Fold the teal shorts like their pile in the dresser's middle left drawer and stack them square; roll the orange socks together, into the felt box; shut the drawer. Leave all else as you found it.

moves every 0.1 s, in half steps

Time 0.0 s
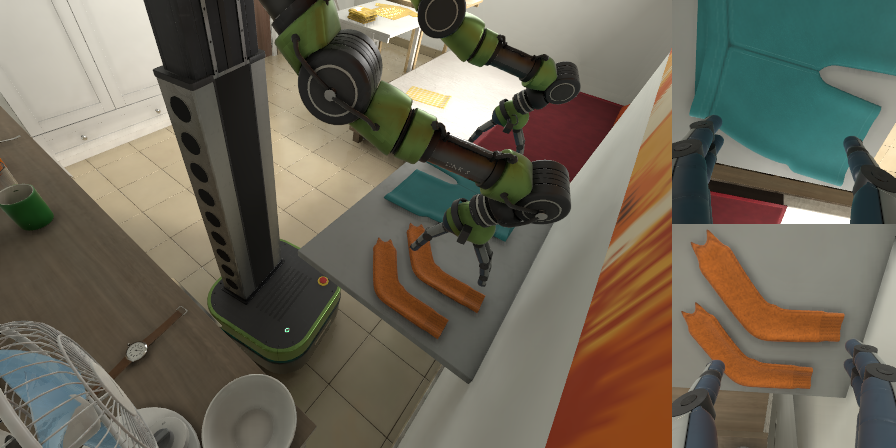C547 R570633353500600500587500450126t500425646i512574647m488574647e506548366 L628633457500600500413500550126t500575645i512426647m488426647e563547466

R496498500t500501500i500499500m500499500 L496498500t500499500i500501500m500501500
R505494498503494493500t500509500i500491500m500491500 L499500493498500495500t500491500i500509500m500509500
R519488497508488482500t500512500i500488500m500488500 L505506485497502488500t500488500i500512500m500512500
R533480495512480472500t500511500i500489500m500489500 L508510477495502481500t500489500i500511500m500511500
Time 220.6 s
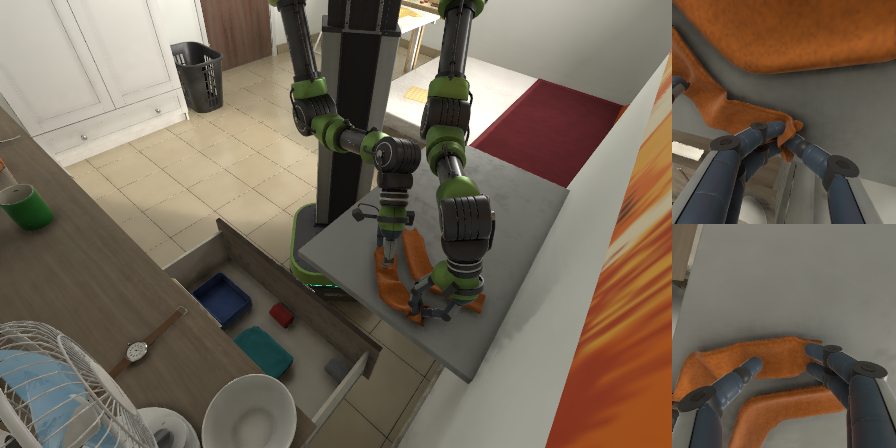C547 R541652372505600499506501600046t500468646i512530647m488531647e495615462 L557653336467594501571526434000t500507645i512493645m488494647e574597433

R498510504
R498510504
R499508502500500500500
R499504502
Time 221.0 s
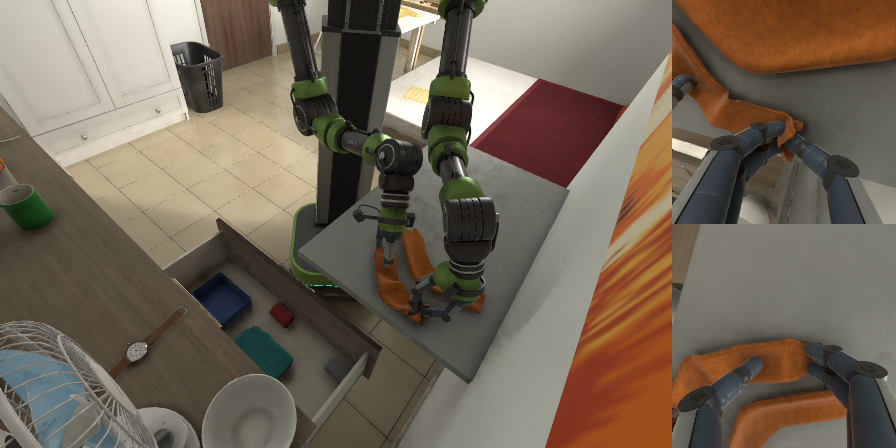C547 R541653372503600499506501600046t500468646i512530647m488531647e495615462 L557652336466594502570527434000t500507645i512493645m488494647e574597432

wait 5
R498500504i500501500
hold
hold
hold
R499502502
hold
R499506502
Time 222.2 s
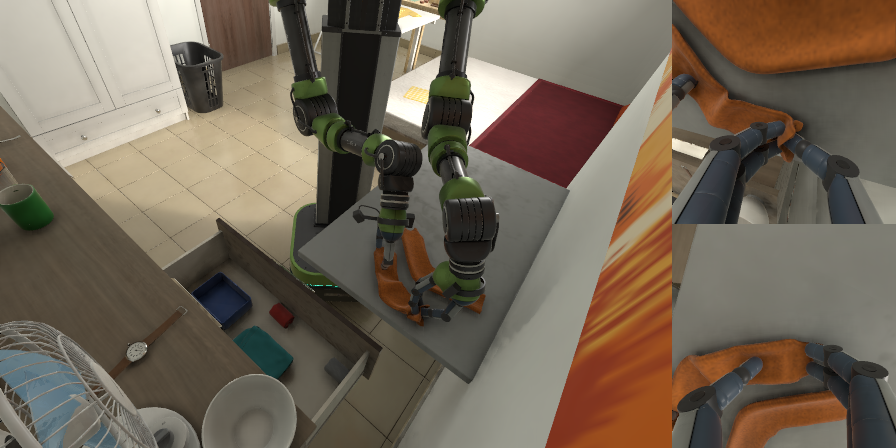C547 R541654372503600499506501600046t500468646i512531646m488531647e495615462 L557653336466594502570527434000t500507645i512493645m488494647e574597432

hold
R499508502
hold
hold
Rm500499500
Ri500501501
hold
Rt500500499m500499499
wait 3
R499506502t500504501i500496501m500496501
R499504497
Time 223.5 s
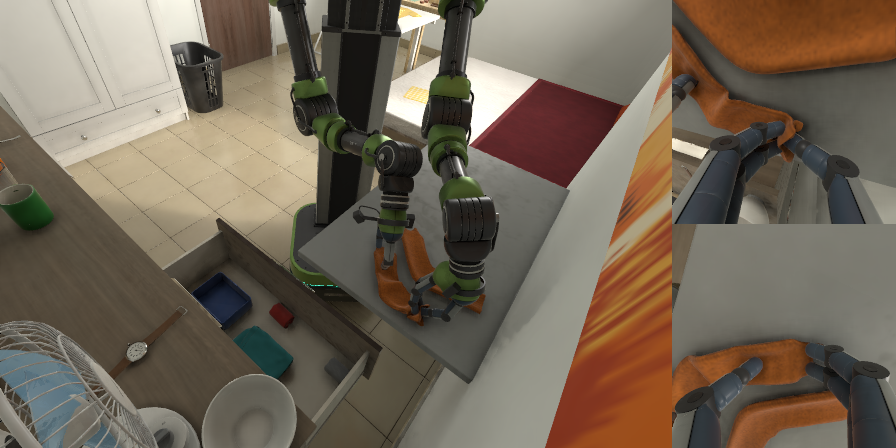C547 R541654372503600500506500600045t500468645i512531646m488530646e495615462 L557652336466594502570527434000t500507645i512493645m488494647e574597432

R500504496
R499504493t500505500i500495500m500495500
R499506493t500505500i500495500m500494500
R498504495t500505500i500495500m500494500
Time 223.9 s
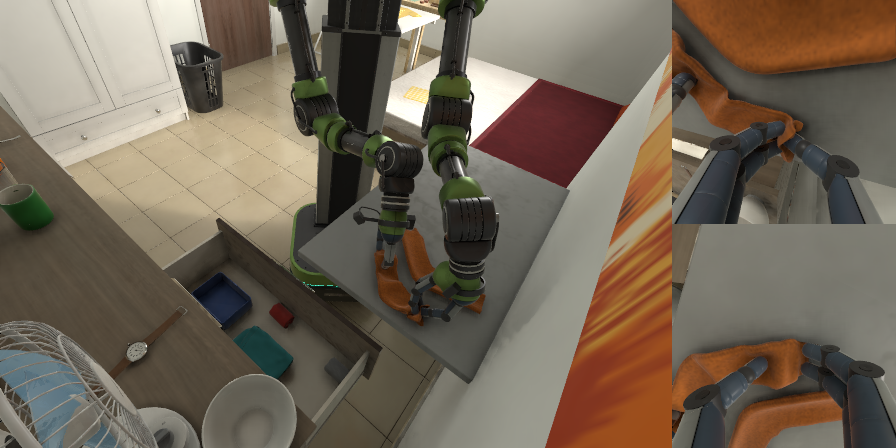C547 R542654371503600499506500600034t500474646i512527646m488524647e495614461 L557653336466594502570527434000t500507645i512493645m488494647e574597432

R498504495t500505500i500495500m500494500
R496504494t500505500i500495500m500494500
R497506492t500505500i500496500m500494500
R497506492t500505500i500496500m500494500
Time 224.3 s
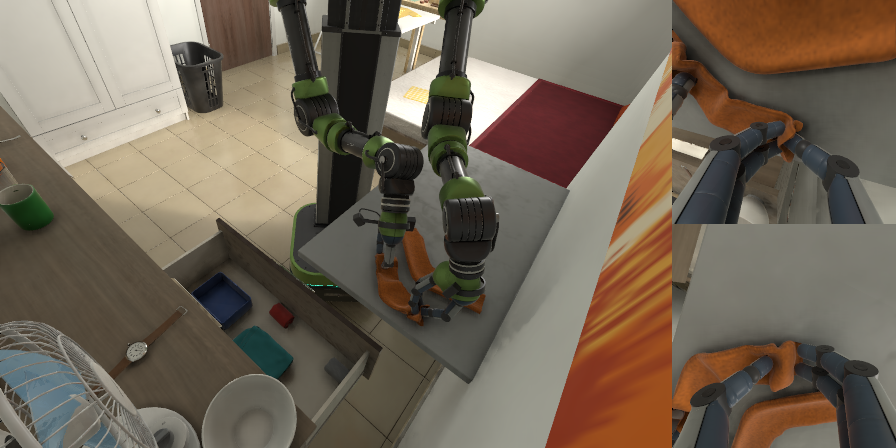C547 R541654370503600499506501600023t500480645i512522646m488518647e496614460 L557653336466594502570527434000t500507645i512493645m488494647e574597432

Rt500505500i500496501m500494500
R498504499t500505500i500496501m500494500
R497504501t500505500i500496500m500494499
Rt500505500i500495500m500494499
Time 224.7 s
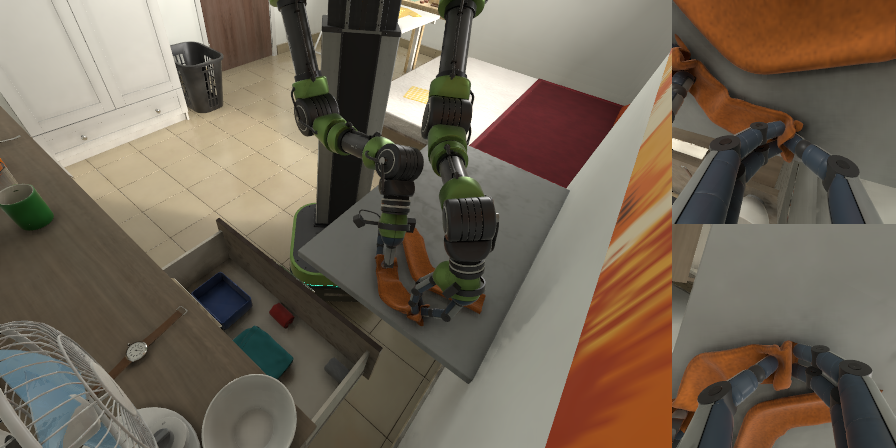C547 R541654369503600499506501600012t500486645i512518646m488511647e496613460 L557653336466594502570527434000t500507645i512493645m488494647e574597432

Rt500505500m500494500
Rt500504500i500496500
R499506502t500504500i500496500m500495500
Rt500505500m500494499
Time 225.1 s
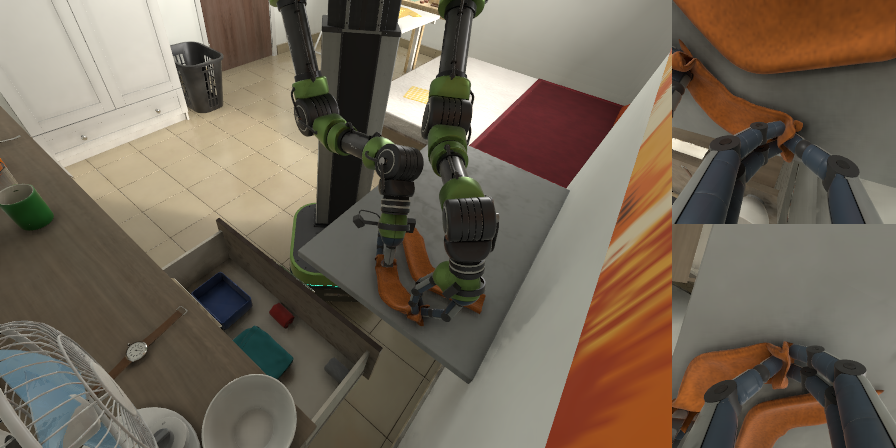C547 R541654369503600499506501600003t500490645i512513646m488507647e496613460 L557652336466594502570527434000t500507645i512493645m488494647e574597432

Ri500496500m500494499
R498506504t500499500i500496501m500498500
Rt500499499i500496500m500498499
Ri500495500
Ri500495500
Ri500495500
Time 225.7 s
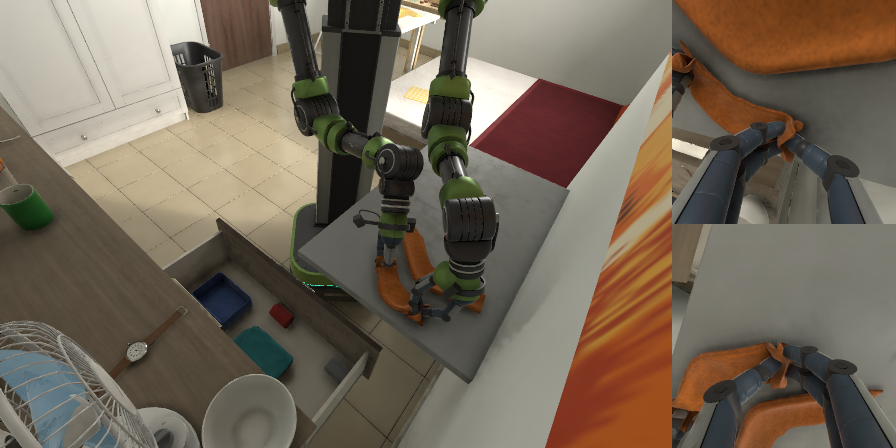C547 R541654369503600499506501600000t500489645i512507646m488506647e496613460 L557652336466594502570527434000t500507645i512493645m488494647e574597432

Ri500495500
Ri500495500
Rt500503499i500498499m500496499
Rt500508497i500495497m500493497
Rt500513494i500491495m500489495
Rt500513494
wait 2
R498496504501500498500t500515493i500489495m500488494 L501492503
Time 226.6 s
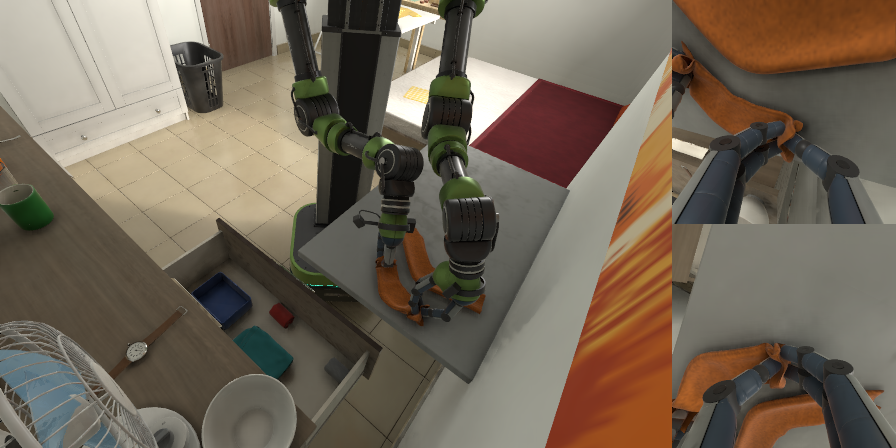C547 R541654369503600499506501600000t500490645i512504646m488504647e496613460 L557653336466594502570527434000t500507645i512493645m488494647e574597432

R498488504502500496500t500520490i500485493m500484492 L501486503501498498500
R498482504501500494500t500521489i500484492m500483491 L501482503
R501476503501500494500 L500478504499498497500
R501474503501500494500 L502478505
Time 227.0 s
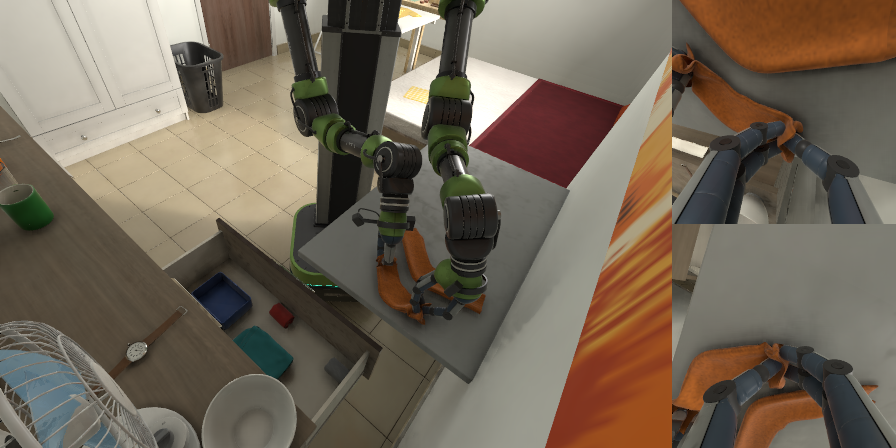C547 R541652369506600499506500600000t500490645i512504646m488504646e495614460 L558650336466594502571527435000t500507645i512493645m488494647e574597432

R502470505501500494500 L503476508
R509462508500498491500 L511468509499498497500
R517456512500496489500 L520458513497496497500
R522450514498496488500 L527448518496494494500
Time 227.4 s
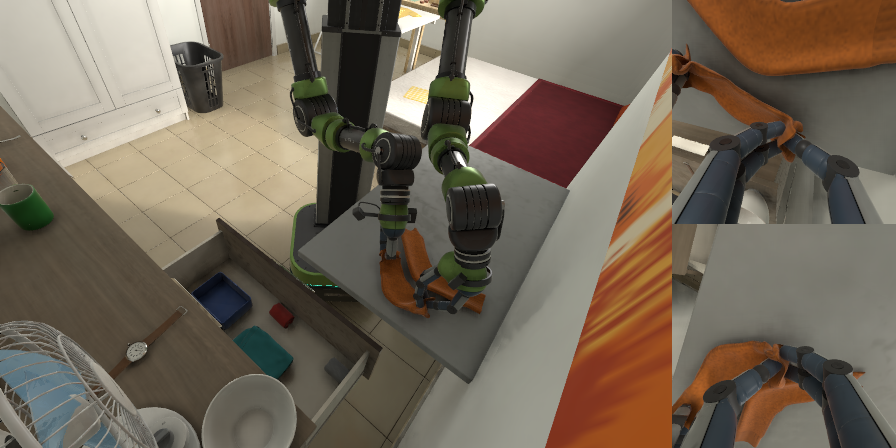C547 R543647370510599500505500600000t500490645i512504646m488504646e495614460 L559646337468595501572525435000t500507645i512493645m488494647e575598434

R525448517498496488500 L532448521496494494500
R529460519500494489500 L535460524496494494500
R532476521501494492500 L541476526497492497500
R536488522501494494500 L544488528497492497500
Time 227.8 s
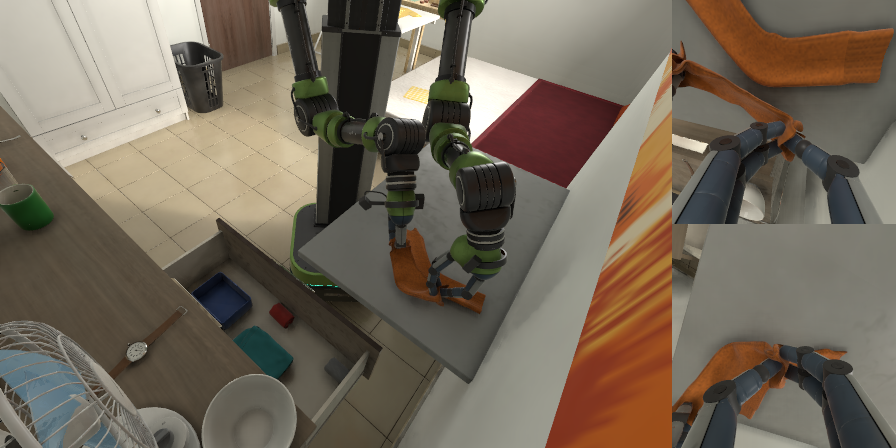C547 R547640373516599500502500600000t500490645i512504646m488504646e496613460 L565639340471596497575521438000t500507645i512493645m488494647e576601437

R538494523500494496500 L546494529498492495500
R538494523500494496500 L546494529496492494500
R536496522500494496500 L543496527496492494500
R526496516 L531496520497494497500
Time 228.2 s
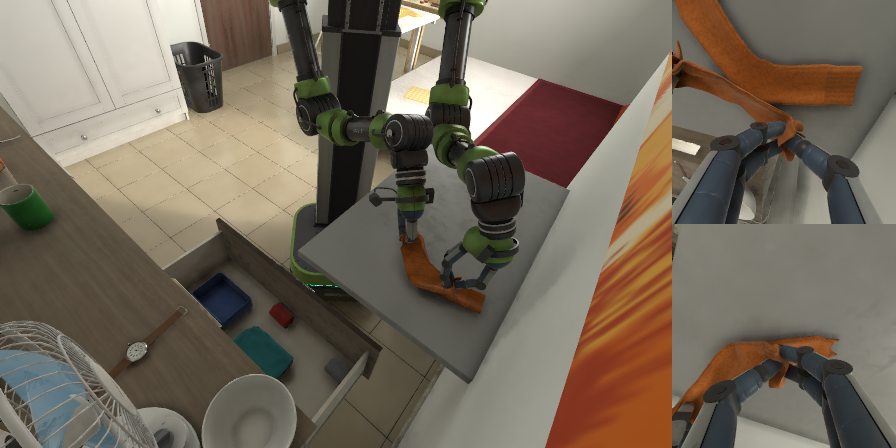C547 R554639376518598500499500600000t500490645i512504646m488504646e497613461 L572638344473596494579518441000t500507645i512493645m488494647e579605441

hold
hold
R499498502500498500500
hold
